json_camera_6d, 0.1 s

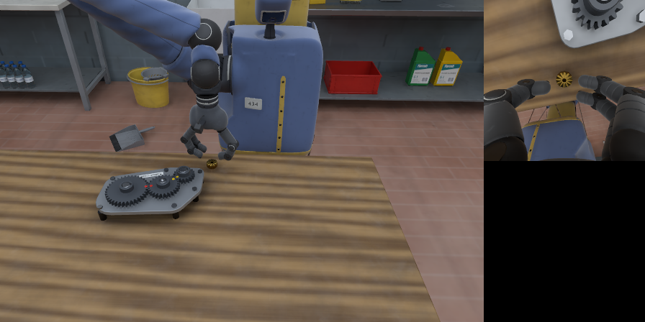R -92 -16 1078, 0 80 61, -94 -21 28, 44, tips 0 -34 159, 15 32 160, -15 32 160. Base. Camera 1546, 0 -79 -61
{"arm": {"position": [-0.092, -0.016, 1.078], "rotation": [-0.344, 0.570, -0.746, -0.939, -0.205, 0.276], "gripper": 0.044, "thumb": [0.000, -0.034, 0.159], "index": [0.015, 0.032, 0.160], "middle": [-0.015, 0.032, 0.160]}, "base": [0.000, 0.000, 0.000]}

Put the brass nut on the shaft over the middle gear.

{"arm": {"position": [-0.091, -0.002, 1.089], "rotation": [-0.336, 0.573, -0.748, -0.942, -0.200, 0.270], "gripper": 0.038, "thumb": [0.000, -0.031, 0.158], "index": [0.015, 0.028, 0.159], "middle": [-0.015, 0.029, 0.159]}, "base": [0.000, 0.000, 0.000]}
